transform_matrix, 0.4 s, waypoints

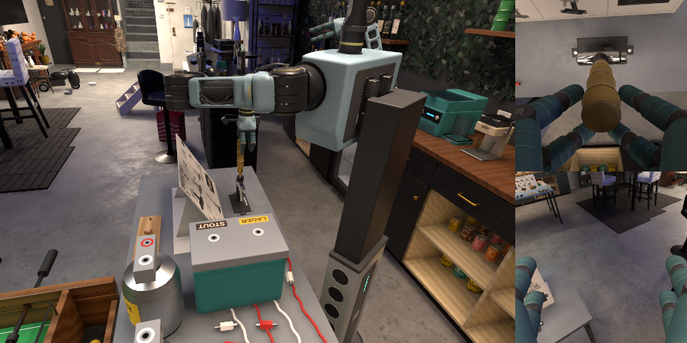R 433 -399 638, 83 44 -35, 45 -89 -7, 112, tips 19 -66 131, 19 66 131, -19 66 131, -19 -66 131. L 377 60 262, 0 0 -100, 82 -57 0, 30, tips 19 23 131, 19 -23 131, -19 -12 128, -19 14 128. Base. Camera -352 790 735, 59 -65 -49, -72 -69 4
right matrix: 0.346 0.447 0.825 0.433 0.100 -0.892 0.441 -0.399 0.933 -0.070 -0.353 0.638; gripper: 0.112; thumb: 0.019 -0.066 0.131; index: 0.019 0.066 0.131; middle: -0.019 0.066 0.131; ring: -0.019 -0.066 0.131
left matrix: 0.574 0.819 0.001 0.377 0.819 -0.574 -0.004 0.060 -0.003 0.003 -1.000 0.262; gripper: 0.030; thumb: 0.019 0.023 0.131; index: 0.019 -0.023 0.131; middle: -0.019 -0.012 0.128; ring: -0.019 0.014 0.128
base: 0.000 0.000 0.000

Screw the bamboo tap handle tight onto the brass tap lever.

right matrix: 0.345 0.446 0.826 0.433 0.101 -0.892 0.440 -0.399 0.933 -0.069 -0.352 0.638
left matrix: 0.571 0.821 0.001 0.376 0.821 -0.571 -0.002 0.061 -0.001 0.002 -1.000 0.301; gripper: 0.042; thumb: 0.019 0.029 0.131; index: 0.019 -0.030 0.131; middle: -0.019 -0.029 0.131; ring: -0.019 0.029 0.131
base: 0.000 0.000 -0.001
